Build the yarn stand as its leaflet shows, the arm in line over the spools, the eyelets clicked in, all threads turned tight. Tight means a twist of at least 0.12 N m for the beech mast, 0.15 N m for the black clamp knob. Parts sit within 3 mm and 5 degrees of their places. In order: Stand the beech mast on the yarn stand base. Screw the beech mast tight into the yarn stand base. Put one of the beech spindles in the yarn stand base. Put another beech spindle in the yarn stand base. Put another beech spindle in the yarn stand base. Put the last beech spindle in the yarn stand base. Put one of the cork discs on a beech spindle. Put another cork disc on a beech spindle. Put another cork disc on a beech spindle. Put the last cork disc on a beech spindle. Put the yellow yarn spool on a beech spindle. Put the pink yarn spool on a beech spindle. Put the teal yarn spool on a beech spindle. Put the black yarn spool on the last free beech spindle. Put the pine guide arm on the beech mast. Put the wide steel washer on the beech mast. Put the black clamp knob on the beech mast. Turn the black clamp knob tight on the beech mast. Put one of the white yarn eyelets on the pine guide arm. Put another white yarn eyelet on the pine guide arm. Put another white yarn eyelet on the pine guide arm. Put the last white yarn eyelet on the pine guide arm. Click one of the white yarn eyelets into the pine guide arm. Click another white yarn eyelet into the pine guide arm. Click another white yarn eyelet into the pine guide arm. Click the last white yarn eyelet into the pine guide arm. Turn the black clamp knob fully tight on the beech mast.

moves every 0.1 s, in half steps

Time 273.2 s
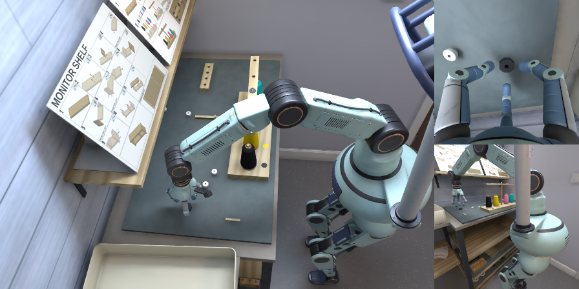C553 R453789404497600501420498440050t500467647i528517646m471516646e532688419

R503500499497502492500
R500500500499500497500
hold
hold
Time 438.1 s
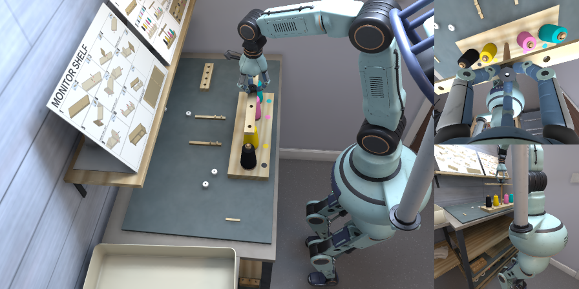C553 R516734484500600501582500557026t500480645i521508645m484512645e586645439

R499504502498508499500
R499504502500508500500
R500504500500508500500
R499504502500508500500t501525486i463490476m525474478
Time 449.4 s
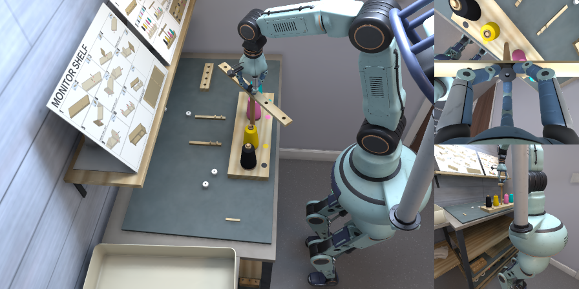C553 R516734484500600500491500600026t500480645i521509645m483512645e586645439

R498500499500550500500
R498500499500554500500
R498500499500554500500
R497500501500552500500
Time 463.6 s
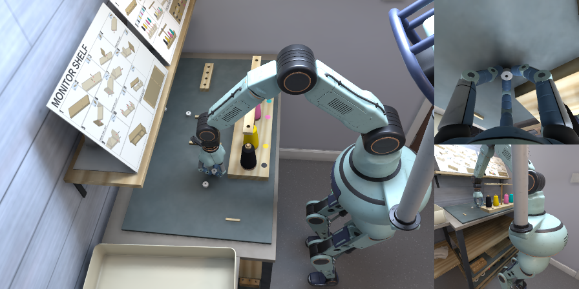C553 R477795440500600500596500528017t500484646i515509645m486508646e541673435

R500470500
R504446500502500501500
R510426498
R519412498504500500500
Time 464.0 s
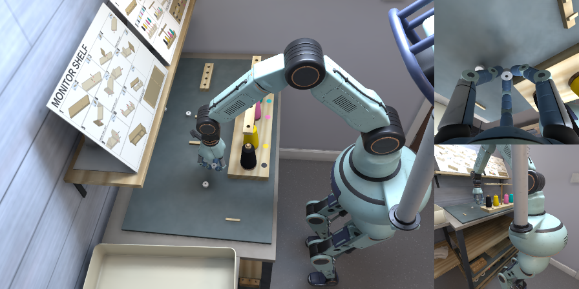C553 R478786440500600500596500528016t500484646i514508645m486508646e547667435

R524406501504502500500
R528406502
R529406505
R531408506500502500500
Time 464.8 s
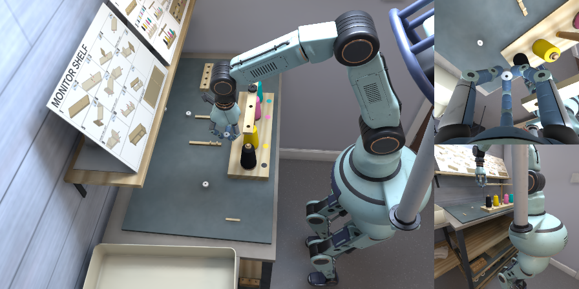C553 R493742442498600502596502527016t500484646i514508645m486508646e575648433

R552422512
R558438508496500498500
R561460503497498496500
R554488495500496496500
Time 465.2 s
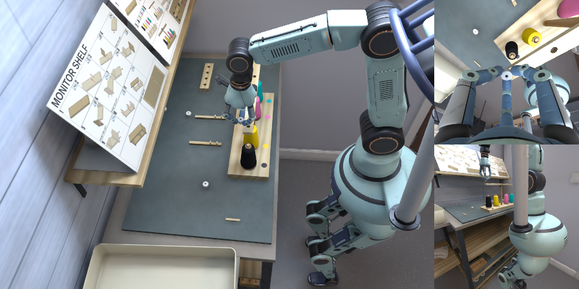C553 R505728444498600498596502527016t500484646i514508645m486508646e590644432

R537512491503496495500
R519514493
hold
hold
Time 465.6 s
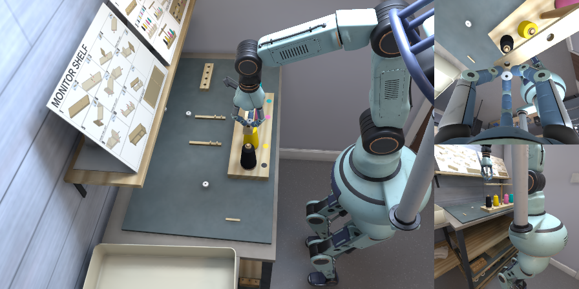C553 R510730442501600500596500529016t500484646i514508645m486508646e593643432

hold
R496506503
R495512506
R495512506
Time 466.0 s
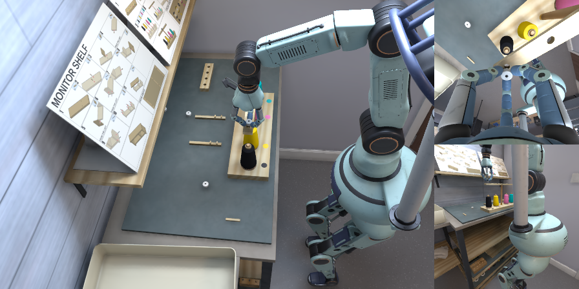C553 R510732443501600500596499529016t500484646i514508645m486508646e592643432

R496512505
R499512502
R500510500
R500510500
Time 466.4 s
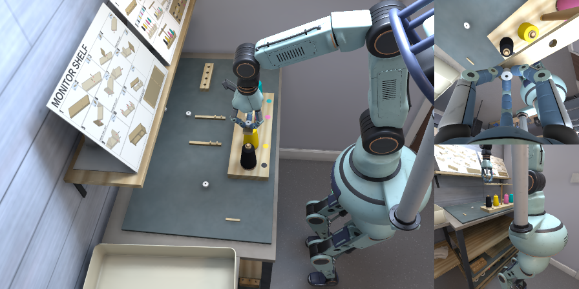C553 R509734444501600500596499529016t500484646i514508645m486508646e591643432

R500510500
hold
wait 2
Rt500504499i495497498m505497498
R500498500t500499500i499500500m501500500
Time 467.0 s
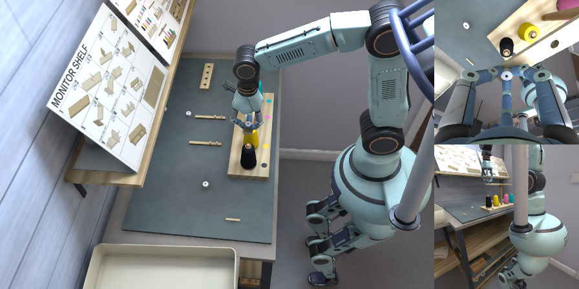C553 R509735444501600500596499529017t500484646i514509645m486508646e591643432

R500496500t500498500i502501500m498501500
R500494500t500496500i504502500m496502500
R500480500t500491500i508504500m492504500
R498466499i508504500m493504500
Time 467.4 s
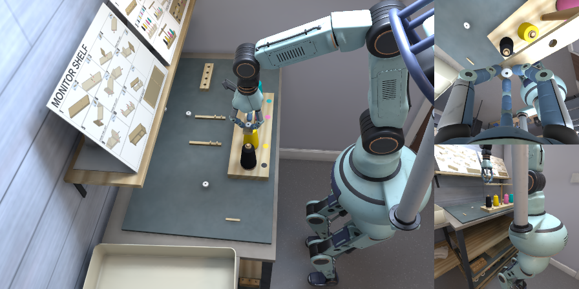C553 R509733444501600500596499529025t500479646i518510646m482510646e591643432

R495464497i505503500
R486474493i502501500
R464504483499498502500i501501501
R446536474497496501500
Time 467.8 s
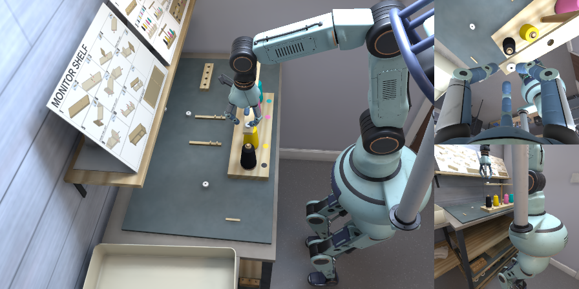C553 R507727442500600500596500529037t500474646i523513646m477513646e589644432

R439562471496494500500
R438580472495494502500t500499500
R443588475494494504500
R445588476496492505500
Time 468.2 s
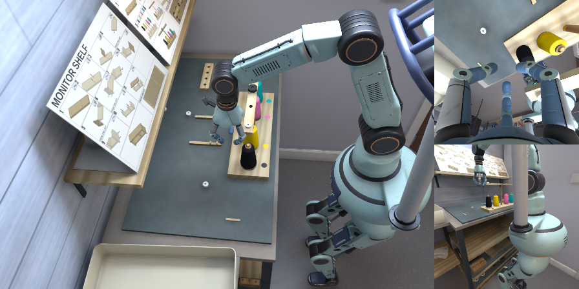C553 R492745435500600496594501534038t500473646i524514647m477513646e573649433

R447590477496492503500
R448592479499492502500
R448594479501492503500
R448592479501492503500
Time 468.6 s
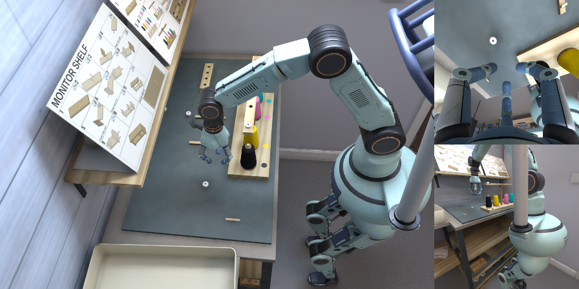C553 R481765430500600495592502539038t500473646i524514647m477513646e557658432

R448592479504492502500
R451588481506494501500
R462578486506496501500
R477556493504498500500
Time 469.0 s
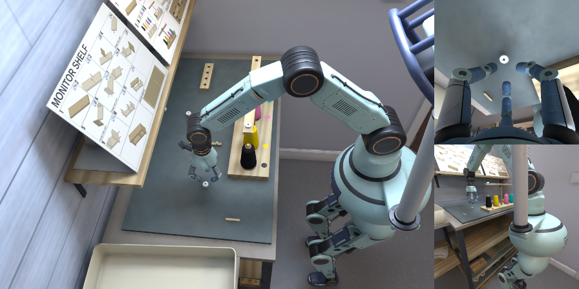C553 R471784426501600499590500544038t500473646i524514647m477513646e542671429

R488530497502498501500
hold
hold
hold
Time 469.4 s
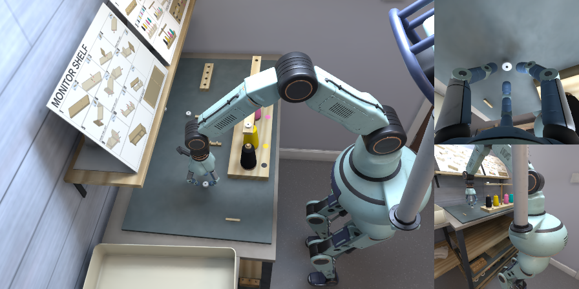C553 R469788426500600500589500545038t500473646i524514647m477513646e540674429

R499512502
R499524502
R499528502
R500524500
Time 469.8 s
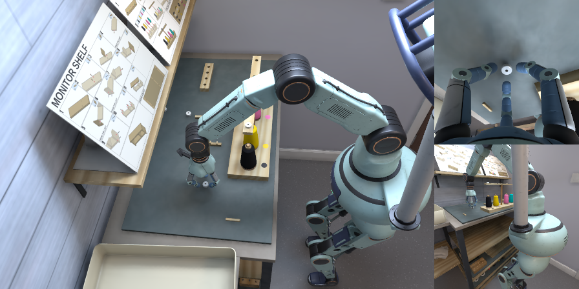C553 R469791426500600500589500545038t500473646i524514647m477513646e538676429

R500520500
R500514500
R500508500
hold
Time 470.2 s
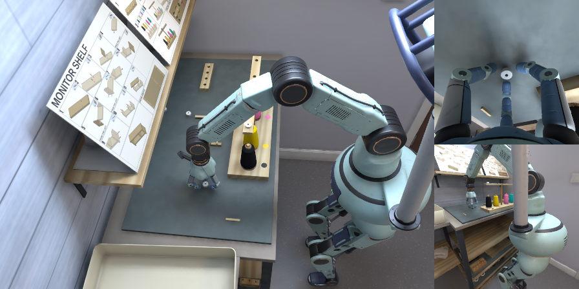C553 R469795426500600500589500545038t500473646i524514647m477513646e537677429

hold
hold
Rt500511500i490494500m509495500
hold
Rt500511500i490494500m510494500
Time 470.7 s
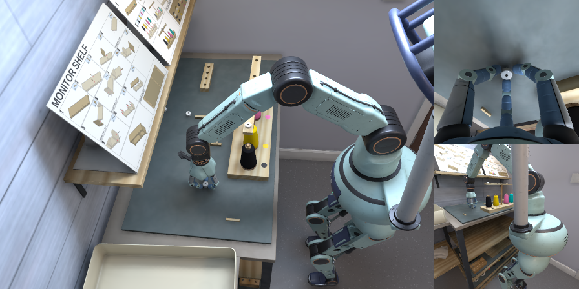C553 R469795426500600500589500545021t500482646i516510647m484509646e537677429

Rt500502499i496498498m504498499
Rt500505498i493496496m507496497
Rt500508496i489494494m511494494
R500492500i490494495m510494495
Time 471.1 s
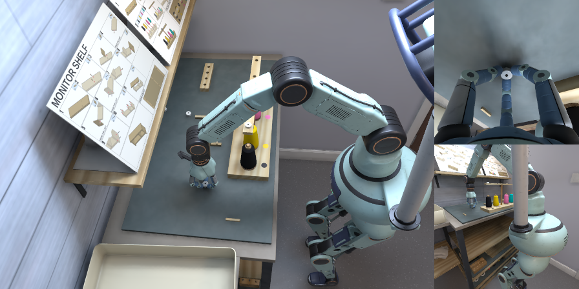C553 R469795426500600500589500545016t500484646i514508646m486508646e537677429

R502480501
R506460510502504501500
R516440523502508501500
R526426534500510500500
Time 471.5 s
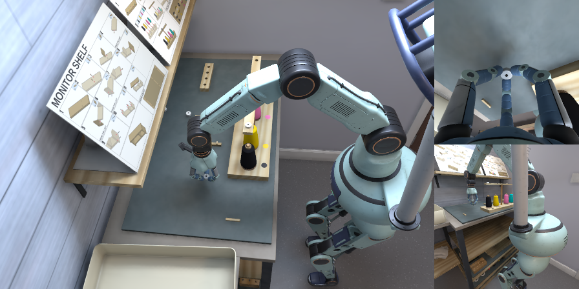C553 R472784429500600500591500541016t500484646i514508646m486508646e541672430

R534420541499512502500
R537416547499512502500
R540418546500510500500
R541420544501510498500
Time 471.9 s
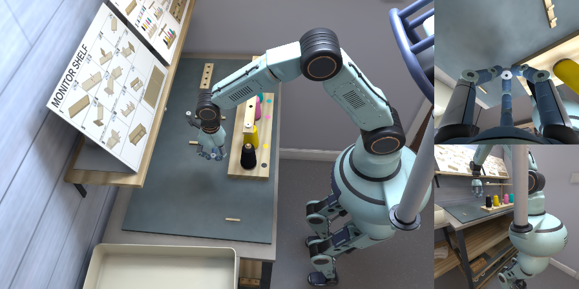C553 R479768438498600500594502534016t500484646i514508646m486508646e554660434

R543420545501510498500
R544420543501508498500
R545420544501508498500
R548422543501506498500
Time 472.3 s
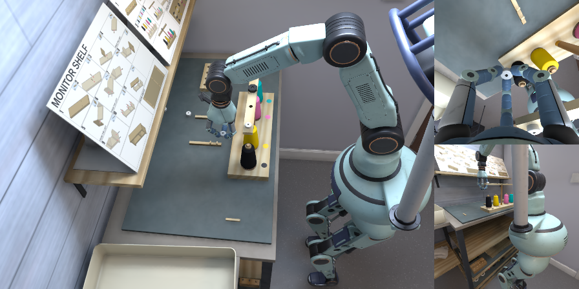C553 R490748449498600500596502527016t500484646i514508646m486508646e568652436

R549424541501504498500
R553426541501506498500
R558430541499506497500
R563440539499504497500i492494496m509494495
